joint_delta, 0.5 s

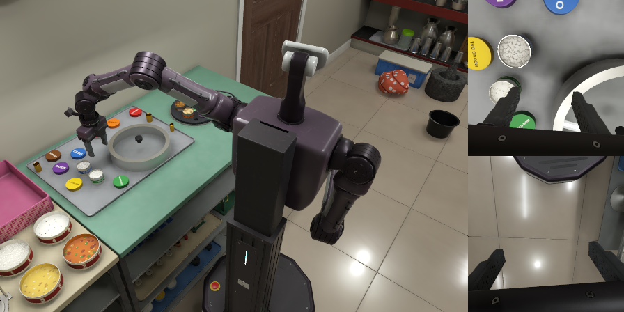R joints -10 -5 -16 118 -22 -111 35, 363 -89 732, 0 0 -100, 0 100 0, 110. L joints 40 147 -108 85 -41 44 -42, -125 693 909, 1 1 -100, 99 11 1, 68. Torso joints 633. Base. Camera -797 -281 1851, 65 36 -67, 51 -86 3

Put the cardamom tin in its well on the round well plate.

R501500499500500500501500 L417494319536788527610500 B500500500
